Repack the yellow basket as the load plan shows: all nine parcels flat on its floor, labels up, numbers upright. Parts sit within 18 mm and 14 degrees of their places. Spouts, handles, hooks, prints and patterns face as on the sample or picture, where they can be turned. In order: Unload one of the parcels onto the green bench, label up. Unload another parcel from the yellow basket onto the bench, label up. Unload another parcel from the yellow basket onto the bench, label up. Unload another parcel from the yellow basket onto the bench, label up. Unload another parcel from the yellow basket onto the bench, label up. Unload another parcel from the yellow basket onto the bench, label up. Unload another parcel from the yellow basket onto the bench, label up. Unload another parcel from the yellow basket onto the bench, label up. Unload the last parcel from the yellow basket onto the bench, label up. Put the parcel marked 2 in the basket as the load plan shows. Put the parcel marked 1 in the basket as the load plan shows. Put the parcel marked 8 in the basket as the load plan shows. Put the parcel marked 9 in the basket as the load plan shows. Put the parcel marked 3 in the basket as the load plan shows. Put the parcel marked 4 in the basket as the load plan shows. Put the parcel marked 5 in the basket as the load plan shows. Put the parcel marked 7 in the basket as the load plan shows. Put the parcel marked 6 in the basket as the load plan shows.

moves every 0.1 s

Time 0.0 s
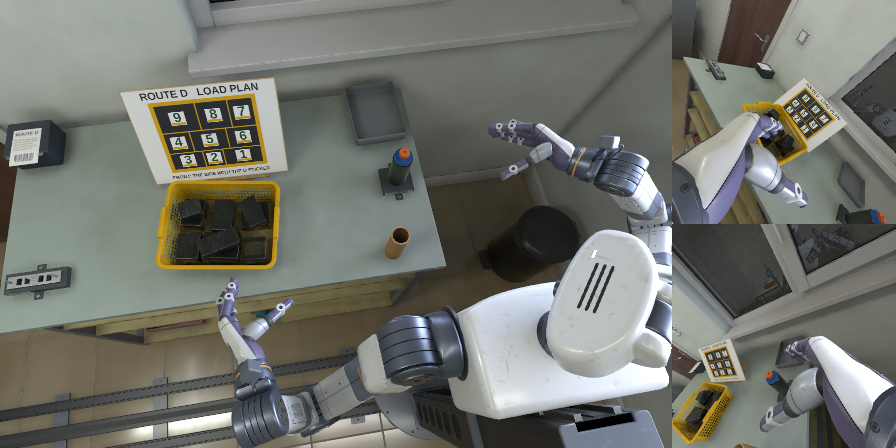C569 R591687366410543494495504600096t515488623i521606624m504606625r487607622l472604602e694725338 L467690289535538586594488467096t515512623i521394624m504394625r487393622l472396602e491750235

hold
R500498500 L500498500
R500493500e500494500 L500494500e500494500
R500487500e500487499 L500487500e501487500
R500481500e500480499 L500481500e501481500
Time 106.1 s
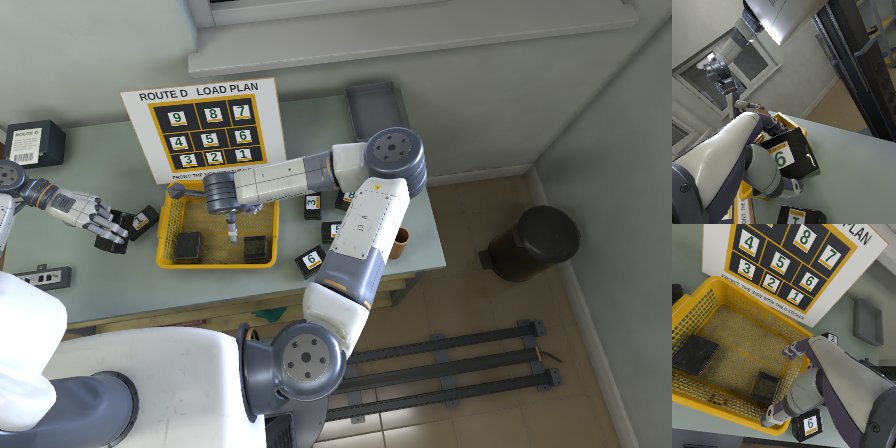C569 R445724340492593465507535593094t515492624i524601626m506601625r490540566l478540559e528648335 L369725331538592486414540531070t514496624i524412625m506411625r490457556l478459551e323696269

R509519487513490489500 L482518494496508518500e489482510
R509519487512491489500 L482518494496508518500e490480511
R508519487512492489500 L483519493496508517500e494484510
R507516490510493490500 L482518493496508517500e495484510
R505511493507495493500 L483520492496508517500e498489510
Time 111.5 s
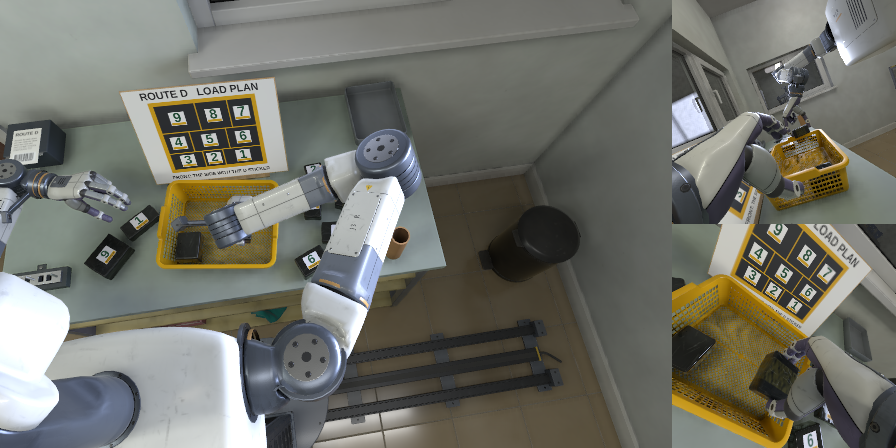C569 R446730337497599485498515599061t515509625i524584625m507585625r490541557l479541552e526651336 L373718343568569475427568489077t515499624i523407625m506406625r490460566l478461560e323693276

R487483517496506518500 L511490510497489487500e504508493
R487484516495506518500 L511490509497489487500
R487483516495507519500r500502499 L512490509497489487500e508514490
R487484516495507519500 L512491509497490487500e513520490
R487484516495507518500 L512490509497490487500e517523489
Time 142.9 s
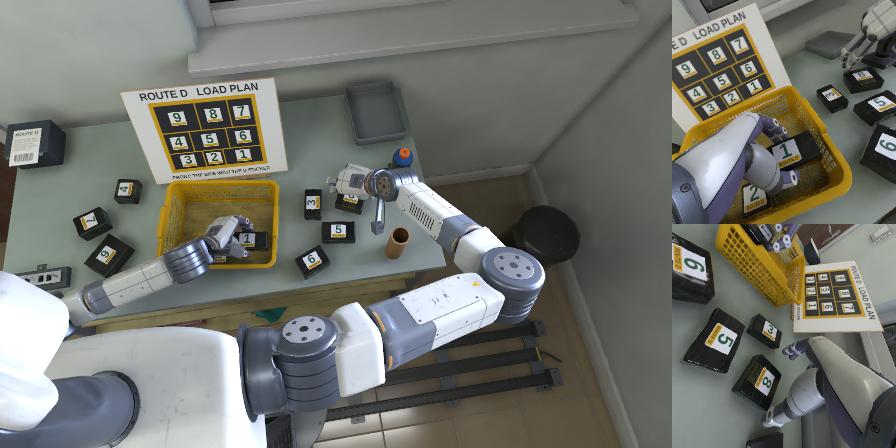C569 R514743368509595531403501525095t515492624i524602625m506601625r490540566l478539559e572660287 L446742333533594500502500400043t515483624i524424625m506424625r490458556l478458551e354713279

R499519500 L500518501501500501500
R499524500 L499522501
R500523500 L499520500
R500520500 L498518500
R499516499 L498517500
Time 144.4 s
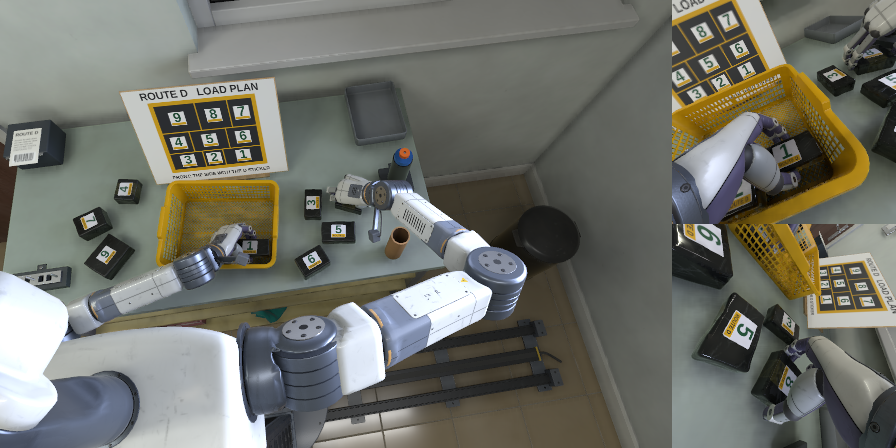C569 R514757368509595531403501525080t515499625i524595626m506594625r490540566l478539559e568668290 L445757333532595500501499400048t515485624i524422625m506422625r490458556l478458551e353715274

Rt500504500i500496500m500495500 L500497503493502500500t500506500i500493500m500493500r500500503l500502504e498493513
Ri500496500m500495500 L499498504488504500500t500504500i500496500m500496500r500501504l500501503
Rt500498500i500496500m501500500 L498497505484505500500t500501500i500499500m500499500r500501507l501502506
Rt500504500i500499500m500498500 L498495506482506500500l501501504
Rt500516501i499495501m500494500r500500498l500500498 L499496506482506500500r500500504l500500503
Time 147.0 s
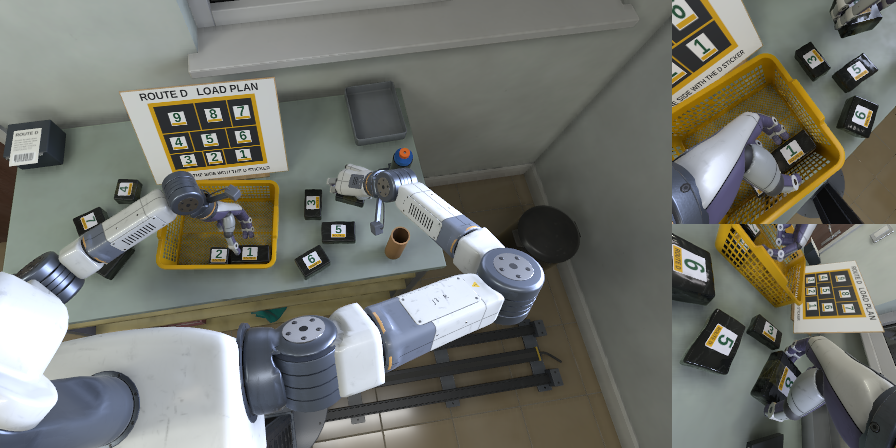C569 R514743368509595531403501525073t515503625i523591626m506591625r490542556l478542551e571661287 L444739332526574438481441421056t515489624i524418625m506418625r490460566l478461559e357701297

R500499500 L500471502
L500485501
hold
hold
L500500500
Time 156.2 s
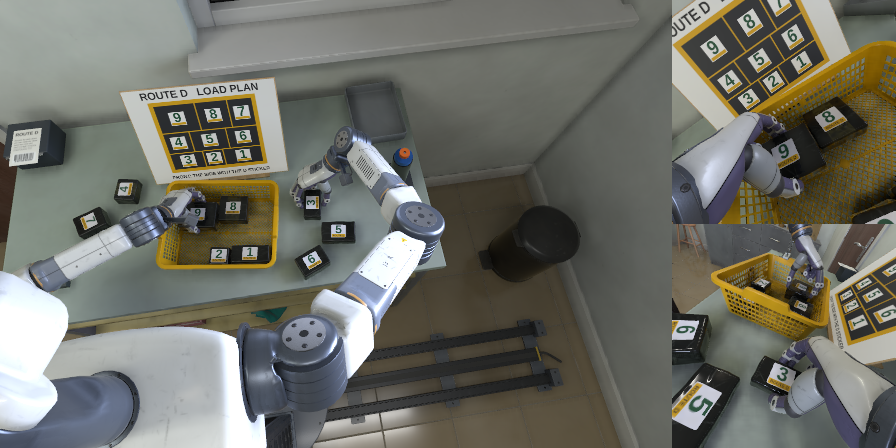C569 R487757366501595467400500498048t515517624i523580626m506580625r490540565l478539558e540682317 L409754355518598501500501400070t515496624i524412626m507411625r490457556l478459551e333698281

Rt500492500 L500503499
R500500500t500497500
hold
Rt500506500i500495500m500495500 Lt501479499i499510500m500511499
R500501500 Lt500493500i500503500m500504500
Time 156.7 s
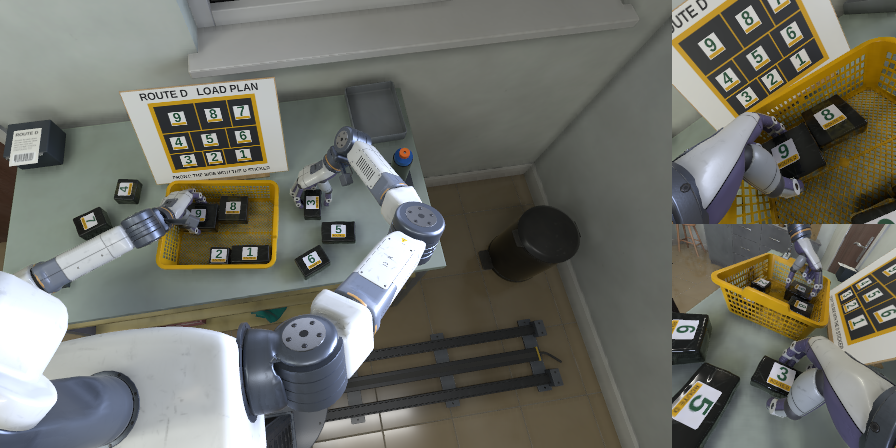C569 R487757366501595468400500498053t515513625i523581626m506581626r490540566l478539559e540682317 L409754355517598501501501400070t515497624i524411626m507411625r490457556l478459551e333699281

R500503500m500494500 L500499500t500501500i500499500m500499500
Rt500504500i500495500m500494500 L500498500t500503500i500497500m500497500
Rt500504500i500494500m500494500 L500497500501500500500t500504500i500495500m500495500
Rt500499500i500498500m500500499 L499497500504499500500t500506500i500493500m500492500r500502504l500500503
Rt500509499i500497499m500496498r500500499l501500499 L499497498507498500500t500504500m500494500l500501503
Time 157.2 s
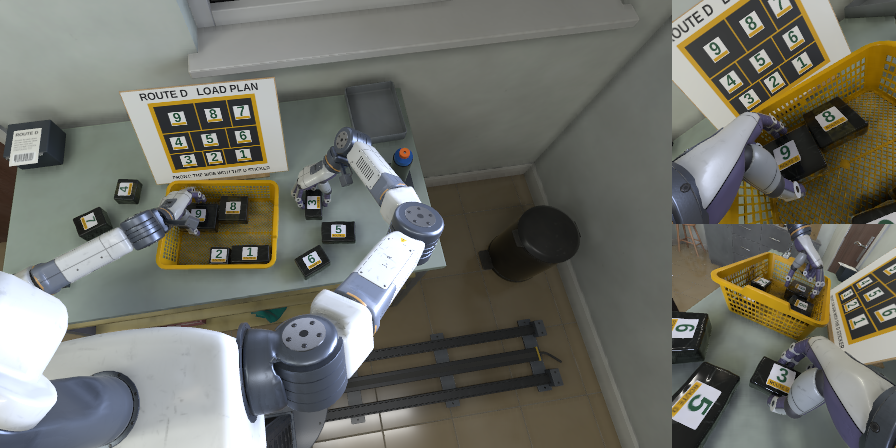C569 R487757366501595468400500498046t515515625i524576626m506576626r490540566l478539559e540682317 L409753355517598503501503400081t515502624i524406626m507405625r490457556l478459551e333699280

Rt501520496i499492498m500491497r500500497l501500497 L499496496511498500500m500497500r500502507l501502506e496505487
Rt502528494i499488498m499487497 L499494496515498500500r500500504l501501504e496508483
Rt502526494i499488498r500500497 L499494495517497500500t500499500r500500502l500500503e498511479
Rt502526494i499486498m499486497r500500497l501501498 L499493494518497500500r500500502l500500502e500513477
Rm500486496l501501498 L499493495518497500500r500500502l501501502e501513477
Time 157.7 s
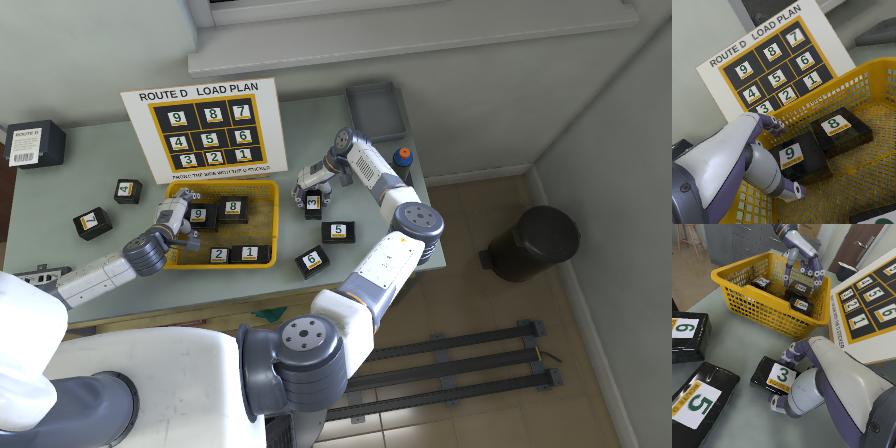C569 R487758366501595468400500498043t515517624i523576625m506575625r490540562l479539556e540682317 L409750353517594529506529404086t515503624i524403626m507402625r490459563l478460557e331704271

Rr500500497l500501498 L499494495517497500500l501501502e503513478
L499494496517497500500r500500502e504512479
Rt502527493i499487497r500501497l500500498 L499495496516497500500e505511481
L499496497513497500500r500501501e505509485
Rr500501498l500501498 L500497498510498500500e504506490
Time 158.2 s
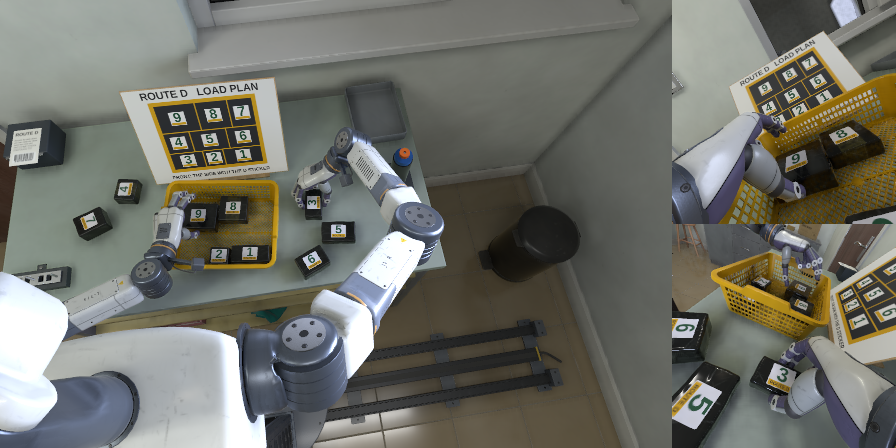C569 R487758366501595468400500498043t515517624i524575625m507575625r490541558l479540553e540682317 L408746352514581557511556418086t515503624i524403626m507402625r490460566l479461559e333709261

L500498499
L500500499502500500500
Rr499501499l500501499
hold
L499500501
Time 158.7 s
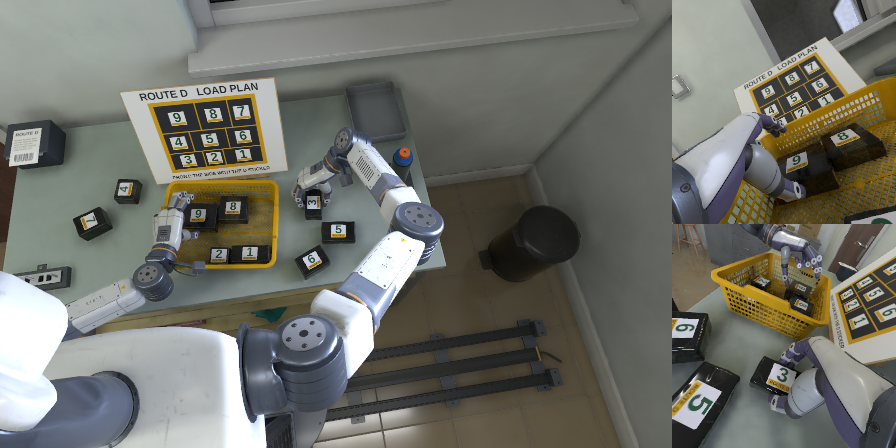C569 R487758366501595468400500498043t515517624i524575625m507575625r490542556l478542551e540682317 L408746352514579560511559420086t515503624i524403626m507402625r490460566l479461559e334710259

R500498500t502527494r500501499 L500500504
R500494500 L500500508
R500485500 L500500510
R499475500500501500500 L500499510
R496463499500503500500 L500499509
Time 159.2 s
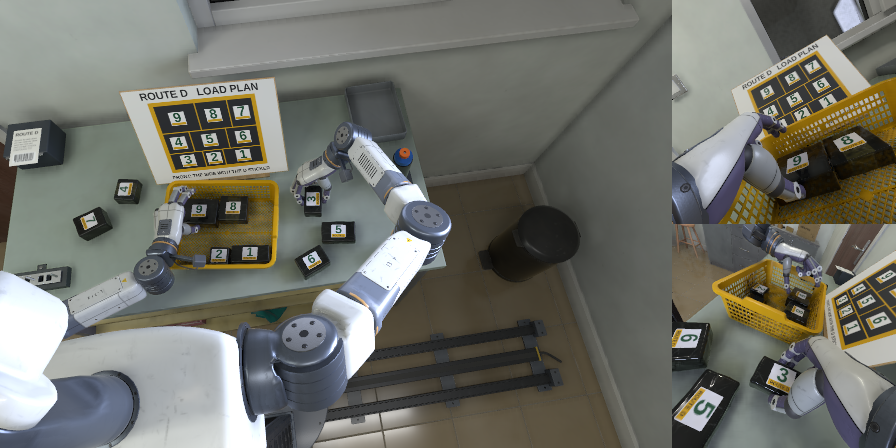C569 R487750366500595468400500499043t515517624i524575625m507575625r490543556l478542551e543680316 L408746356514579560511559420086t515503624i524403626m507402625r490460566l479461559e335710261

R491455496501505501500 L500498507
R483455492501510501500 L500490502
R475461488501515501500e522482488 L500478496
R470472486501518500500 L500464494
R469480486501519500500 L498455496499500500500e488487510
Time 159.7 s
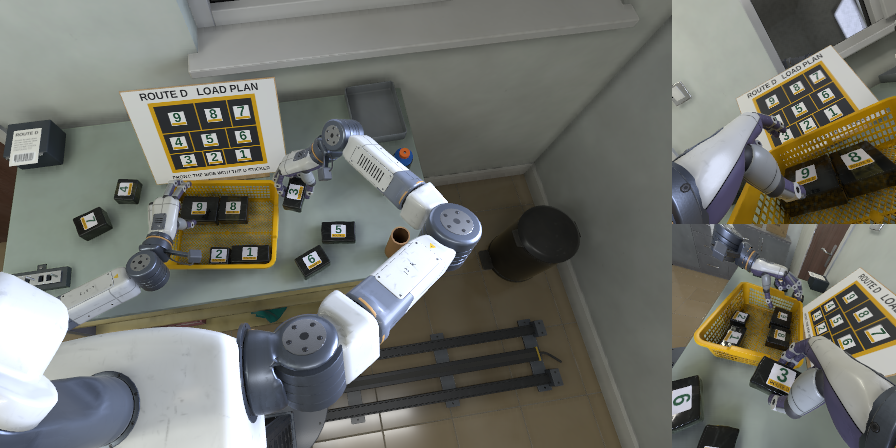C569 R475730361493595471403500522043t515517624i524575625m507575625r490543556l478542551e553671311 L408735356514579560511559420086t515503624i524403626m507402625r490460566l479461559e333709263

R468487486500519501500 L490455501496499503500e485481515
R468490486500519501500 L481463507493499506500e483477517
R468492486500519500500 L471482512489499508500e482476515
R468493486500519500500 L465501515487500510500e482475513
R468493486499520501500 L460512518486499511500e484476512
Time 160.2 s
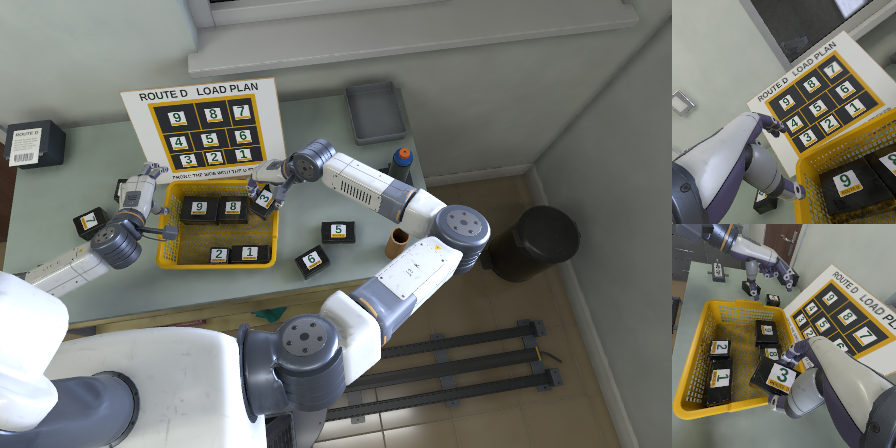C569 R458726354483596476416499554043t515517624i524575625m507575625r490543556l478542551e556669310 L394725360502589545505545411086t515503624i524403626m507402625r490460566l479461559e324697271

R468494486499520501500 L460515518485499511500
R468494486500519501500 L461517518485499511500
R467494485500519501500 L461518518485499511500
R468494486500519500500 L461519518486499511500
R468494486500520500500 L461518518486498511500
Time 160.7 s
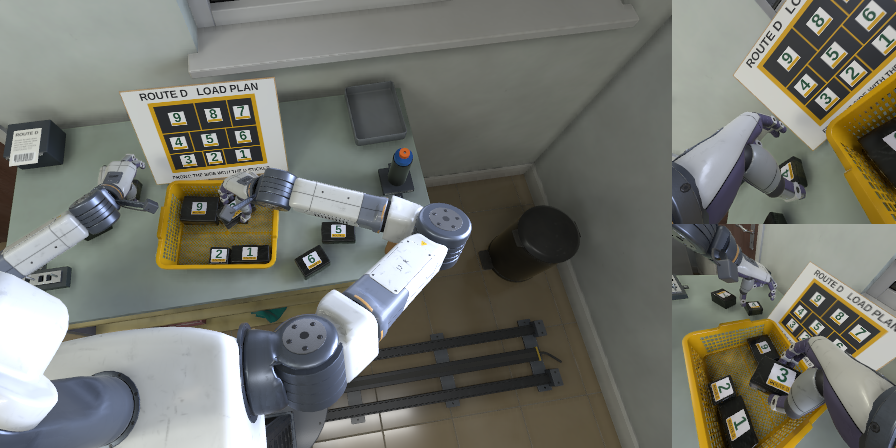C569 R441723346475595483439498579043t515517624i524575625m507575625r490543556l478542551e550674313 L372735369483596520500520402086t515503624i524403626m507402625r490460566l479461559e320688277

R468493487500520500500 L462518518486498511500
R468494487500519500500 L464518517486499510500e504489517
R467496486500519500500 L471515513489500508500e504491515
R467497486500519501500 L479510510493500506500
R467499485500519501500 L489505504496500504500
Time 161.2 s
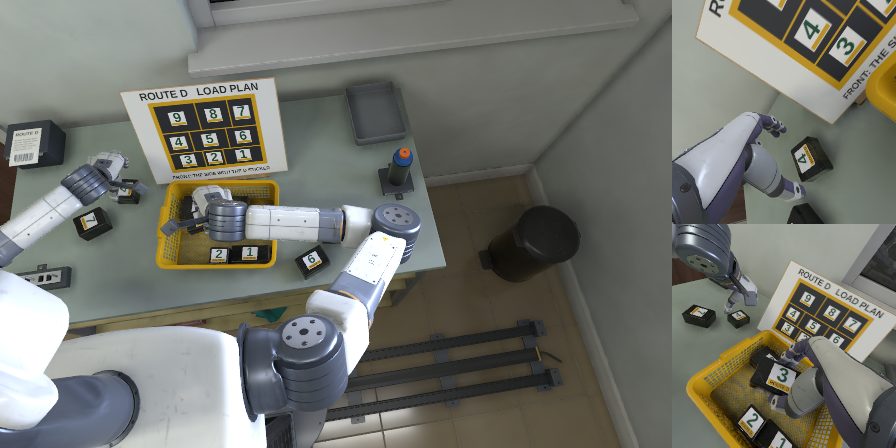C569 R424720339469595492470498595043t515517624i524575625m507575625r490543556l478542551e531689319 L356742375468595500500500400086t515503624i524403626m507402625r490460566l479461559e322683284

R468504486500519500500
R468515485499519500500
R470526486498517501500e455526493
R478535490499512501500e471520489
R486539493499507500500e485516487
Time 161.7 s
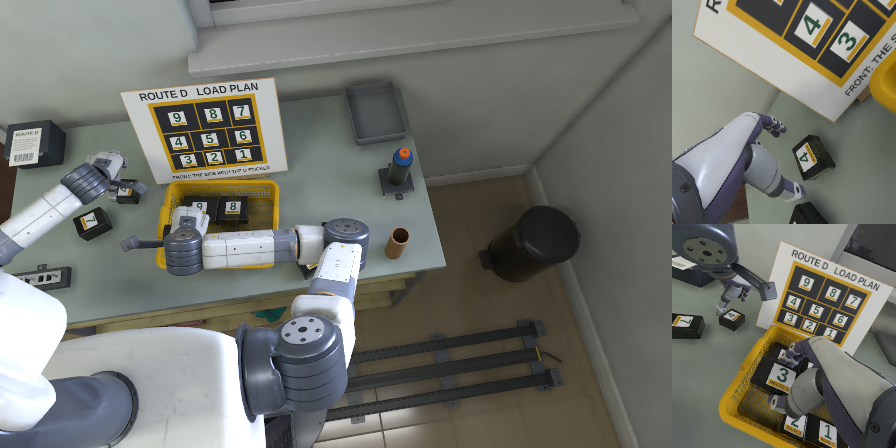C569 R409732333467595500498500600043t515517624i524575625m507575625r490543556l478542551e508702317 L356742375468595500500500400086t515503624i524403626m507402625r490460566l479461559e322683284

R493534496e495512488
R497527497e499509492
R499515499 L500500501
R499505500
hold
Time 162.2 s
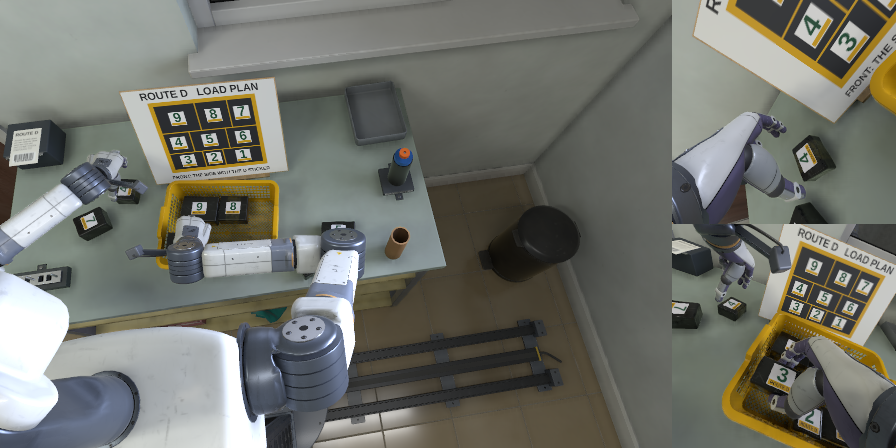C569 R408741332468595499499500600043t515517624i524575625m507575625r490543556l478542551e507706313 L356742375467595500500500400086t515503624i524403626m507402625r490460566l479461559e322683285

hold
R501509499 L500510499t500495500i500504500m500505500
R501518499501500500500 L500519498500499500500
R501522500 L500524498i500504500m500505500
R501520501 L499522500t500496500i500501500m500502500
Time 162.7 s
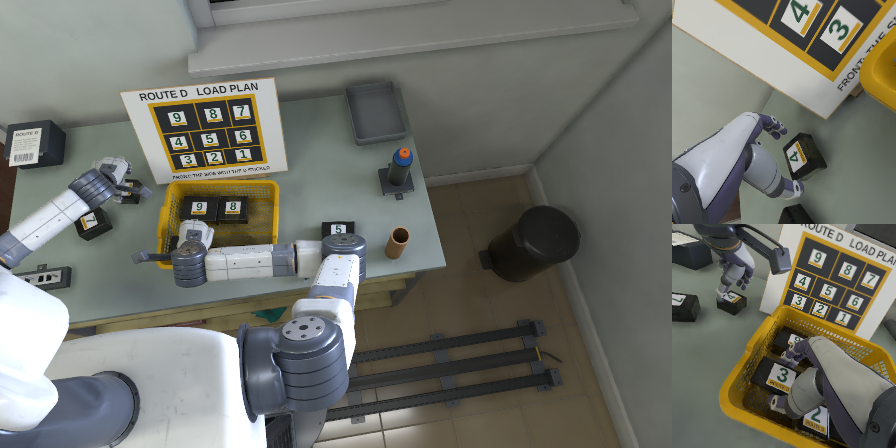C569 R408748332468595500499499600043t515517624i524575625m507575625r490543556l478542551e507708311 L356749374468595499501500400076t515499624i524407626m507408625r490460566l479461559e324686284

R501519500 L499520500t500490501i500504501m500504500r500500498l500499498
R501517499t503527494m499487497e502501497 L500516500t500501500i500501500m500501500r500500501l500499500
R501515500 L501510499t500503500r500500501l500500501
R502513500 Lm500498500
R501508500
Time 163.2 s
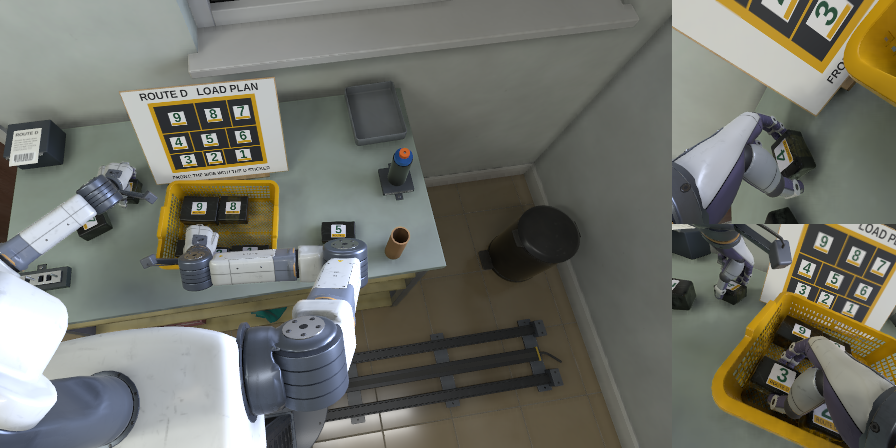C569 R409757332468595500499499600043t516517624i524575625m506575626r490543556l478542551e508709309 L356755374467595500501500400074t515498625i524408626m507408625r490460566l478461560e326689284

hold
R500500500
hold
Rt501521496i499491499m500491498 Lt500496500i500504500m500505500
Rt500507499i500497499m500497499 L500501501
R500499500t500499500i500501500m500501500 L500502500t500496500i500504500m500505500
Rt500497500i500503500m500503500 L500502500t500496500i500504500m500505500
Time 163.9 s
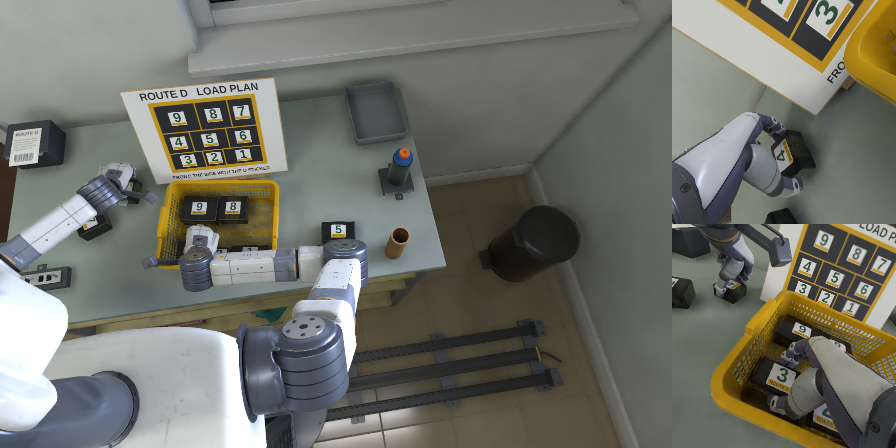C569 R409757332468595500499499600045t516515624i524576625m506576626r490543556l478542551e508709309 L356755375467595500501500400067t515495625i524412626m507412625r490460566l478461560e326689284

R500498500t500495500i500505500m500505500 Lt500496500i500504500m500505500
R500497501497499500500t500495500i500507500m500508500r500500503l501498503 Lt500496500i500504500m500505500
R501497503493497500500t499497500i500504500m500505500r500499504l500499503 Lt500501500i500504500m500499500
R501496504488496500500r500498507l500499504 Lt500495500i500502500m500503500r500500499l501500499
R502495505485495500500t499501500r500499504l500499502 Lt501483499i499506499m500507498r500500497l501500497
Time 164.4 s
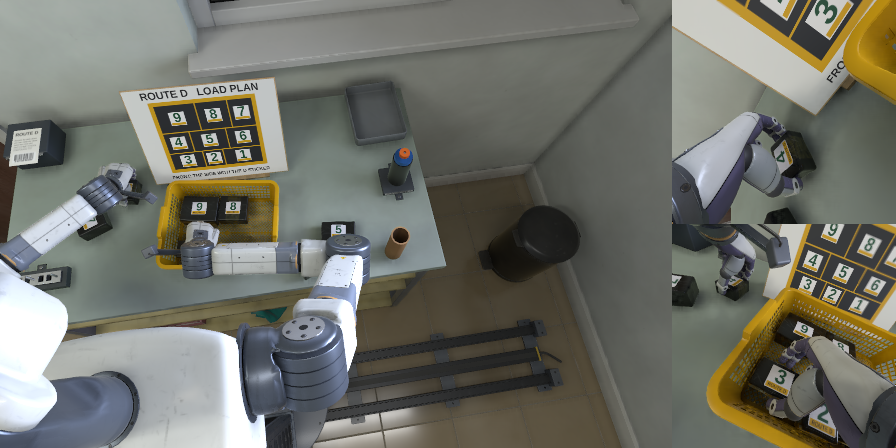C569 R409755332468594490496509600057t515510624i524582625m506583626r490541560l478541554e509708311 L356756375467595500501500400064t515494624i524416626m507415626r490460566l479461560e326689284

R501494505484495500500t500501500m500499500r500500504l501498504 Lt502473497i499510499m499512497
R501494505485495500500r500500502 Lt502473496i499512499m499513497r500500497l501500497
R501495504488495500500r500500502l501499503e501489512 Lt501472496i499514499m499515498r500500497l501500497
R501497503491497500500r500500502
R501498502495498500500r500500502l500500501 Lr500500497l500500498
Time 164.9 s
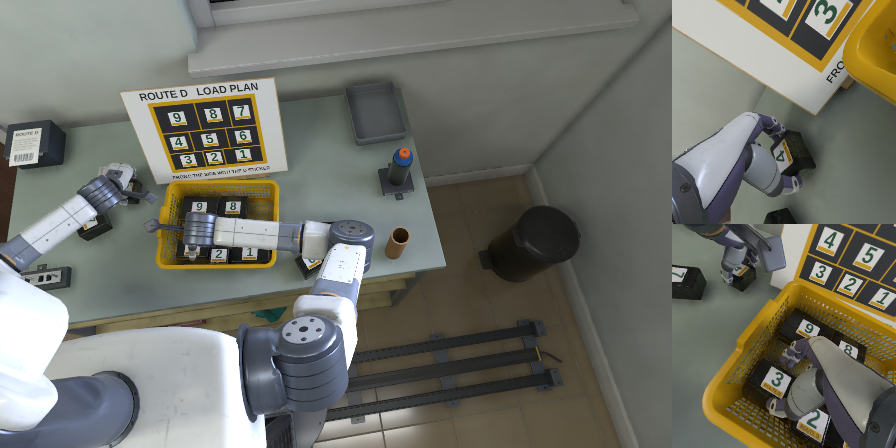C569 R409753333470589466488532594056t515511624i524582625m506582626r490541565l479539559e510702316 L356756375468595500501500400060t515491624i523416625m506416625r490460561l479461555e326689284

Rr500499501 Lr500500497l500500498
R500500500
Lm500514497r500499498l500499498
Rt500504500i500496500m500496500
Rt500507500i500497500m500496499 L500498500
R500501500t500504500i500497500 L500495500r500499498l500499499
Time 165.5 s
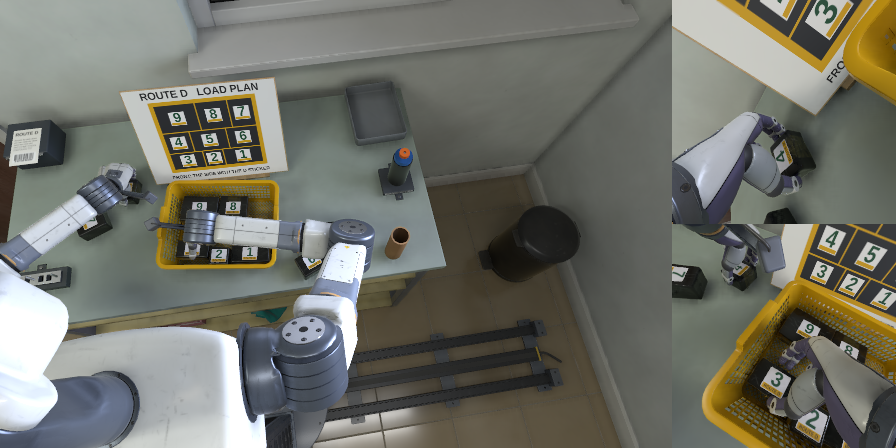C569 R409753334470588464487533593050t515514624i524580625m506579626r490540566l478539559e511702317 L356756375467595500501500400060t515492624i523416625m506416625r490460558l479460552e326689284

Rt500508499i500496500m500495499r500500499 L500490500
R500501499t500499500i500499500m500500501r500500501 L500485500
R499500496m500501500 L500478500r499498499l500499499
R499500493m500502500r500500501 L500474500e492487502
R500500491 L500476500
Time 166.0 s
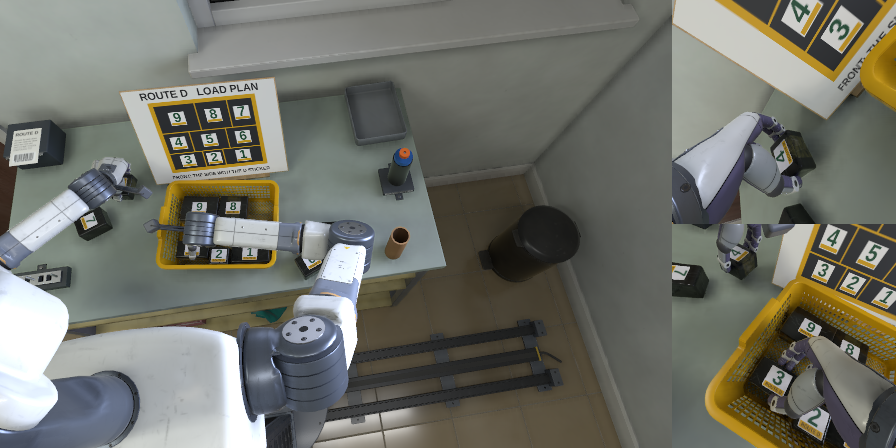C569 R409753332470588464487533593047t515516624i524578625m506578625r490540567l478539559e510703316 L356747374468595500501500400060t515492624i523416625m506416625r490458556l478458551e323685284

R501500491 L500483500
R501500491 L501491500
R500498493
R500490498
R500479503
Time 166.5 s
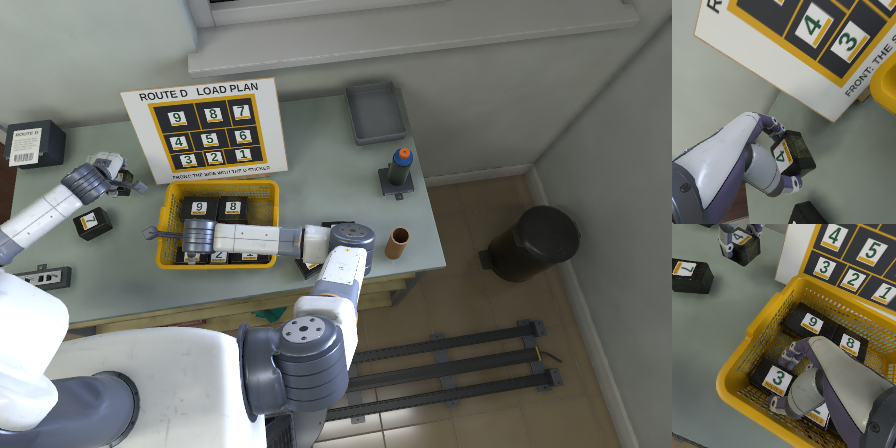C569 R409751328470588464487533593048t515515624i524578625m506578625r490540567l478539559e511703315 L356742375467595500501500400060t515492624i523416625m506416625r490457556l478458551e322683284

R500465506e498486513
R500456506e497483516
R500460504e496485514
R500471502
R500485501
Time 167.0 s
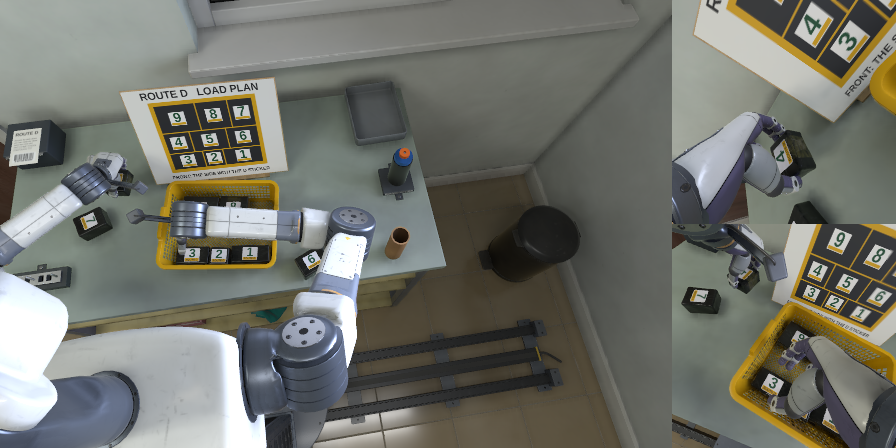C569 R410733331470589464487533593048t515515624i524578625m506578625r490540567l478539559e510697321 L356742375467595500501500400060t515492624i523416625m506416625r490457556l478458551e322683284

Lt500472496
hold
hold
R508500501502496500500t500488500i500512500m500512500 L504494497501504499500
R518500503503492500500t500477500i500523500m500524500 L510487493502509499500
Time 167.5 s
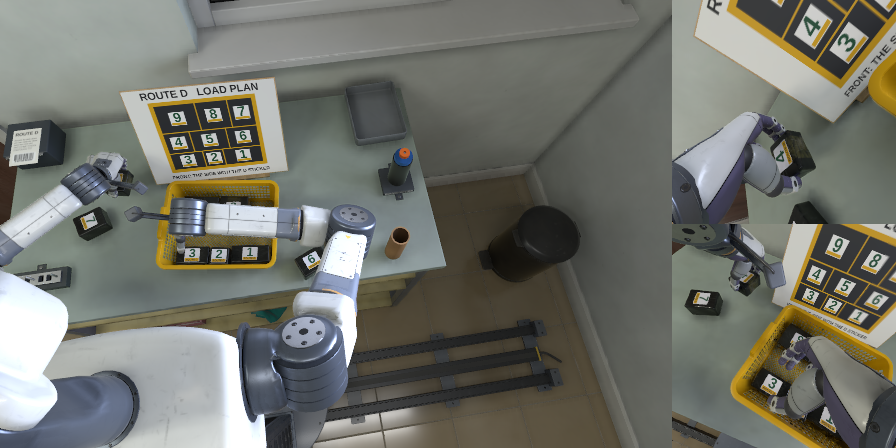C569 R410732331470589464486533593049t515515624i524579625m506579625r490540567l478539559e511696322 L356742374468595500501500400060t514492624i523417625m506416625r490457556l478458551e321683284

R530499504505487500500t500477499i500524499m500526500 L516483488502514499500
R538498505506484500500t500483498 L521482486502517498500
R541498505506482500500i500506498 L522485485501519499500
R541499505506482501500t500497499 L523488485501520499500
R541499506506481501500i500501500e546476487 L523490484500520499500
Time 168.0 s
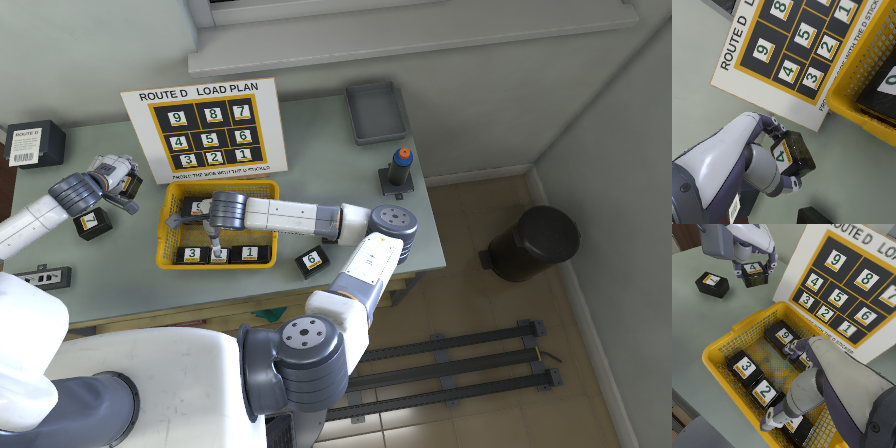C569 R429731334480592467459523588096t515488623i524605624m506606625r490540567l478539559e532689318 L367733368472595513469504405060t514492624i523417625m506416625r490457556l478458551e316679279

R542499506507481500500e544473486 L523491484500519500500
R541499506507482500500 L523492485500519500500
R541499505506482501500 L523493485500520500500
R541499505506482501500 L522493485500520500500
R541499505507482500500 L523494485500519499500
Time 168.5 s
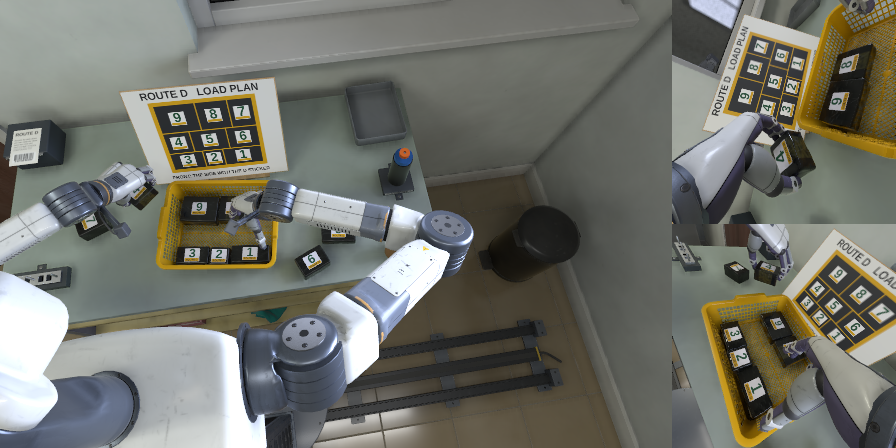C569 R452731337490596473432512572096t515488623i524606624m506606625r490540567l478539559e553675309 L380729360478595523437504422060t514492624i523417625m506416625r490457556l478458551e313675277

R541499505507481500500 L523494485501519499500e496490501
R541499505506481500500 L522494485501520500500
R542499506506481500500 L523493485500520500500
R542499505507481500500 L523493485500520500500
R542501505507481501500 L523493485500520500500
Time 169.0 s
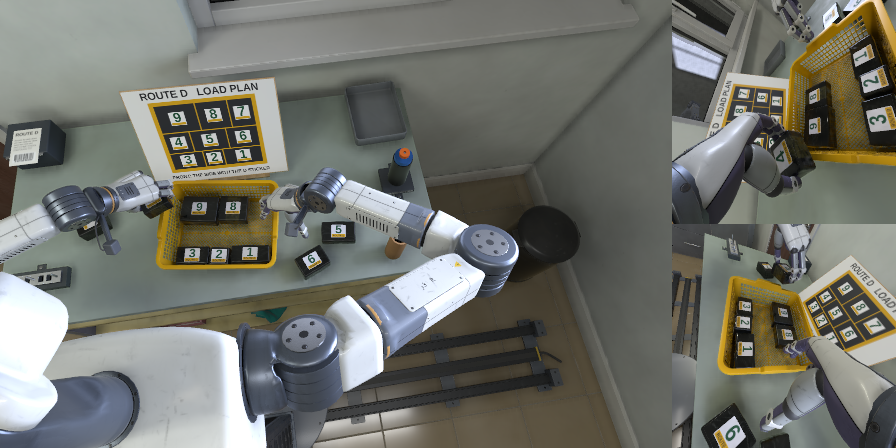C569 R474730341497599483411505546096t515488623i524606624m506606625r490540567l478539559e566664298 L392726353487595530414505449060t514492624i523417625m506416625r490457556l478458551e312670278

R541503505507482501500 L523495485500519500500
R541507505507482500500 L523495486500519500500
R541511505507481500500 L522497486500519501500
R541518505506481500500 L523501486500520502500
R539523505506482500500 L523508486500519502500
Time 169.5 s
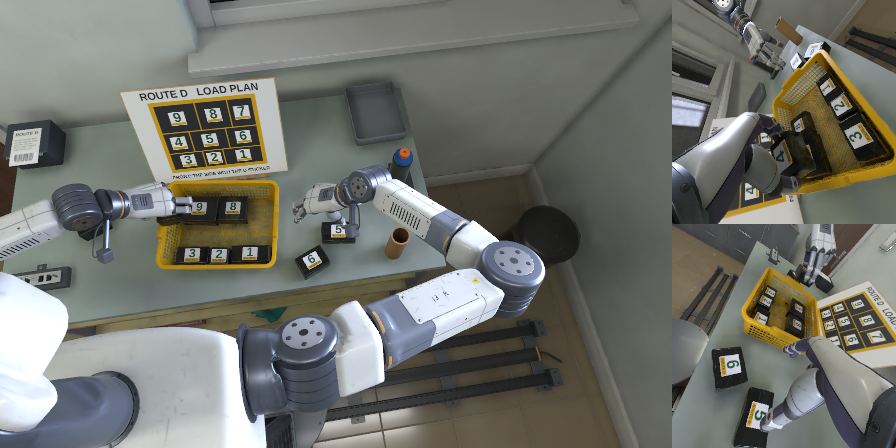C569 R495735344499600495401500515096t515488623i524606624m506606625r490540567l478539559e571659289 L405724345497594533402503482060t514492624i523417625m506416625r490457556l478458551e314668283

R532524504505486500500 L517521489499515502500
R522521502504490500500 L509533492499510502500
R510513501 L502535495
R503505500501498499500 L498529498
L498516499t502472496e501504499
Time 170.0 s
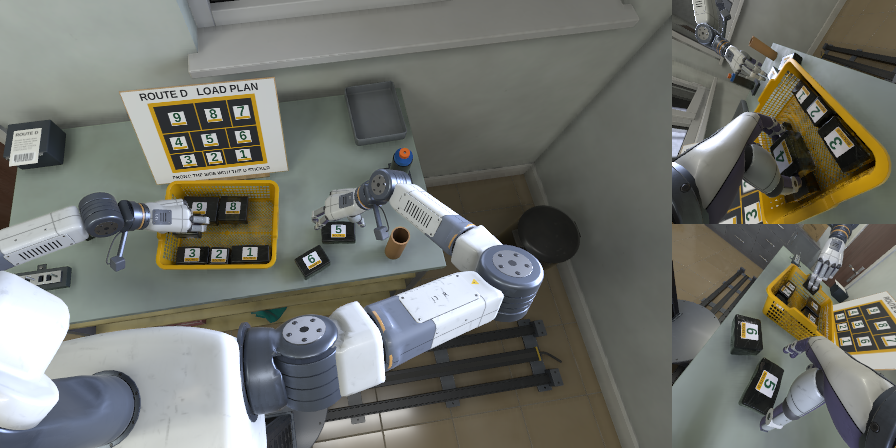C569 R505743345500600500400500500096t515488623i524606624m506606625r490540567l478539559e571660288 L409738341500595533400500498060t514492624i523417625m506416625r490457556l478458551e318674286

hold
hold
L500500500
hold
hold
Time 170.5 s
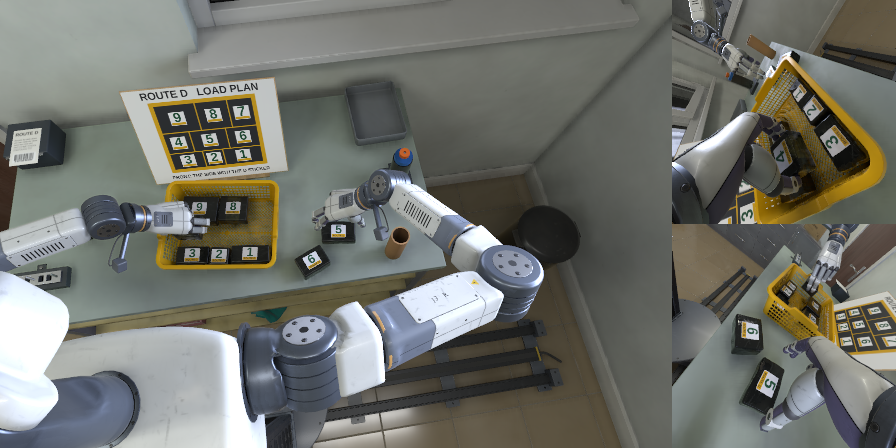C569 R506743345500600500400500500096t515488623i524606624m506606625r490540567l478539559e571660288 L409740341500595533400500498060t514492624i523417625m506416625r490457556l478458551e318674286

hold
hold
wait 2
R499509500 L500509499501501500500
R498519500 L500518499501502500500
R499523500e494509509 L501522499
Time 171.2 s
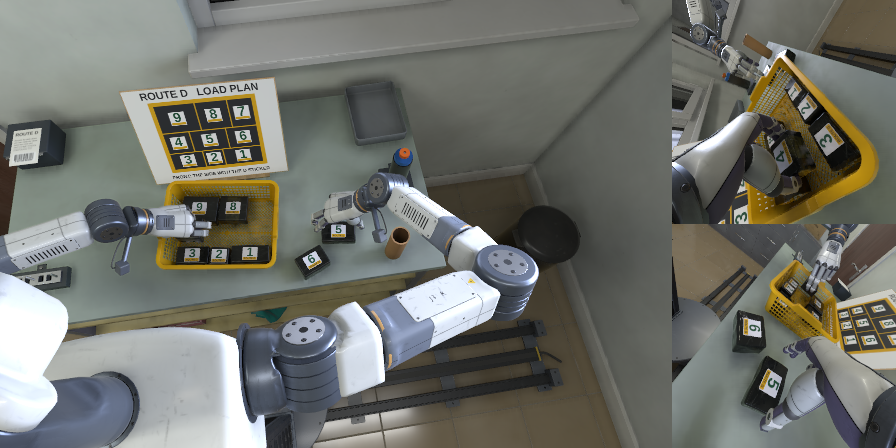C569 R505748345500600500400500500096t515488623i524606624m506606625r490540567l478539559e570662289 L409744341500594533400500500060t514492624i523417625m506416625r490457556l478458551e318675286

R500522500 L501520500
R500519500 L500519500
R499516499 L500518500
R500509500 L500515499
L500513499
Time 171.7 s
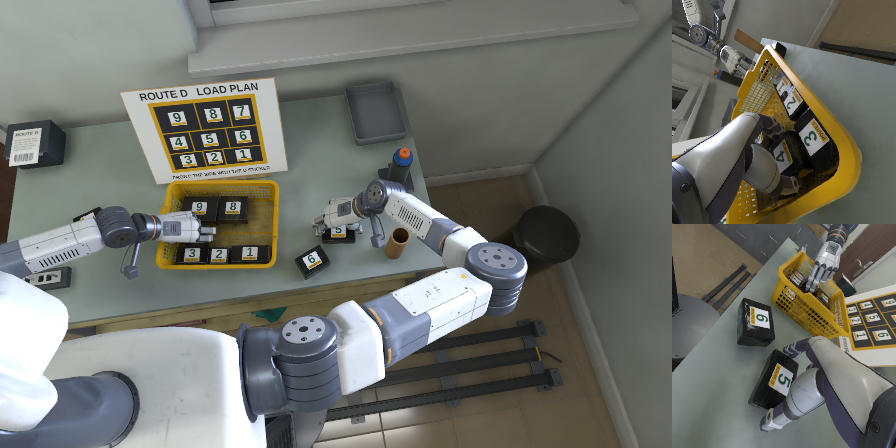C569 R505756345500600500400500500096t515488623i524606624m506606625r490540567l478539559e568666291 L409754341500594533400500500060t514492624i523417625m506416625r490457556l478458551e321680285

R500500500 L499508500
hold
L500500500
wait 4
R500501500t500508501i500494501m500495500 Lt502478498i499511500m500512498
R500503500t500510501i500492501 L500499500t501491500i500504500m500505500
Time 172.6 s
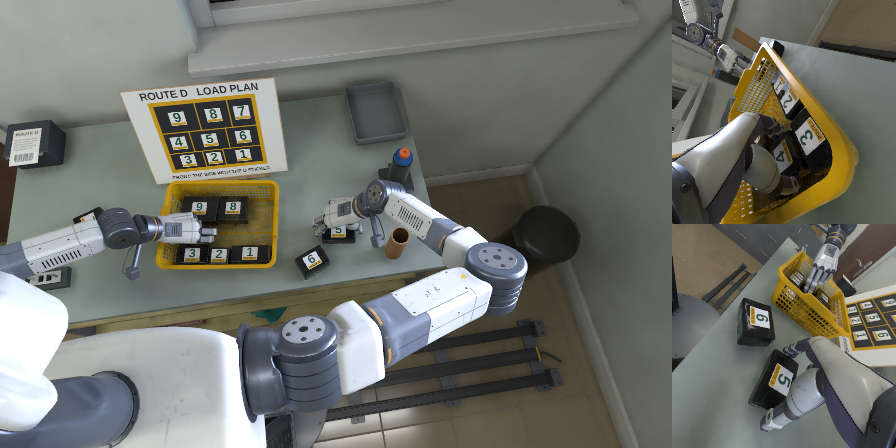C569 R505756345500600500400500500096t515490623i524604625m506605625r490540567l478539559e568666291 L409755341500594533400500500060t514492624i523417625m506416625r490457556l478458551e321680285

Ri500493501m500495500 Lt500501500i500499500m500499500
Rt500501500i500499500m500495500 L500498500500500501500t500503500i500497500m500497500
Rm500495500 L501497499500499503500t500504500i500495500m500495500
Rt500508501i500496501m500498500r500500499 L502497499500498507500t500505500i500493500m500494500r500501502l500501501
Rt500520502i499491502m500495501r500500497l500501498 L504496499500497511500t500503500i500496500r500502506l501502505
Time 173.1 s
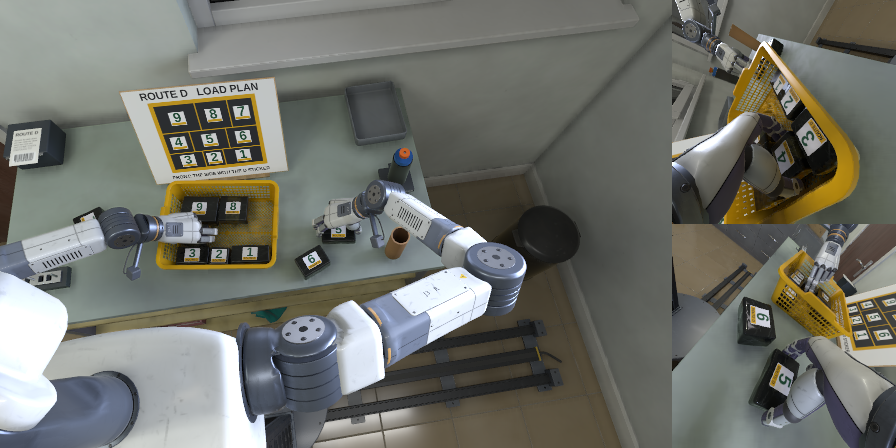C569 R505757345500600500400500500090t515494624i524600625m506600625r490540566l479539559e568666291 L409754341495594533400495498070t515497625i523411626m506411626r490457556l478458551e322681286

Rt501530501i499487502m500490501l501500497 L506495499500495514500m500498500r500501505l500502504
Rt501531500i499484502m500486500r500500497l501501497 L506495499500494516500r500501503l501501506
Rr500500497l501501498 L505495499500494517500t500499500r500502503
Rr500500497l501501498 L505495499500494517500r500502503l501501504
Rr500500497l500500498 L505495498500494517500r500501503l500500502
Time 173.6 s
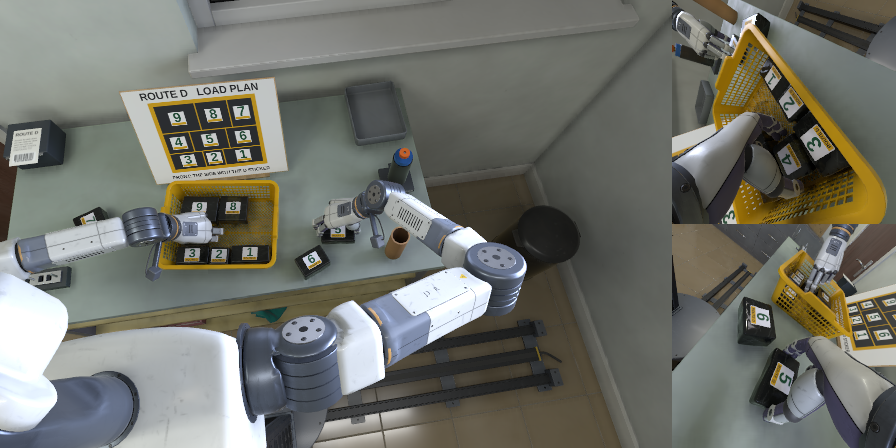C569 R505757345500600500400500500087t515498624i524600625m506600625r490540562l479540555e568666291 L411752340466589531406468489073t515497625i523409626m506409626r490461563l479461558e331683294

Rr500500497l500500498 L505495498500494517500
L505496499500495516500r500499502
Rt502529500r500501497l500501498 L504497499500496513500e522497517
L502498499500497509500
L501498500
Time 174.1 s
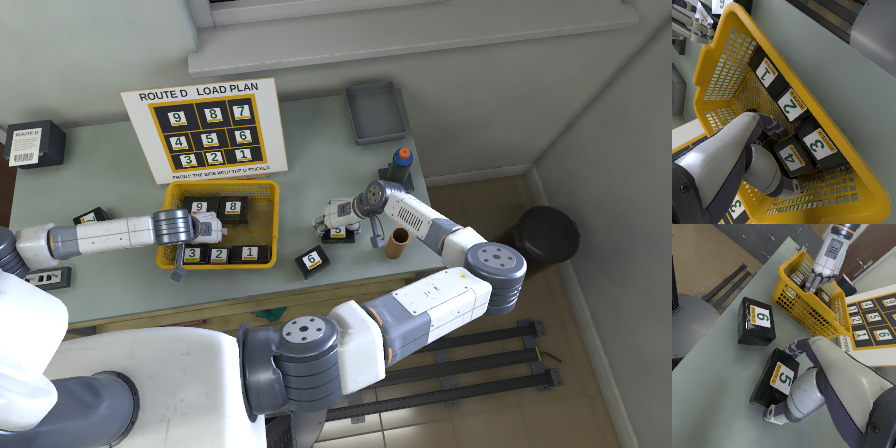C569 R505757345500600500400500500087t515498624i524600625m506600625r490540558l479541553e568666292 L412749339443578528418447481073t515497625i523409626m506409626r490460566l478461559e342682304

Rr500501499l500501499
L500500500500500500500
hold
Rr499501499
R500498500 L497500500
R500495500 L493500500
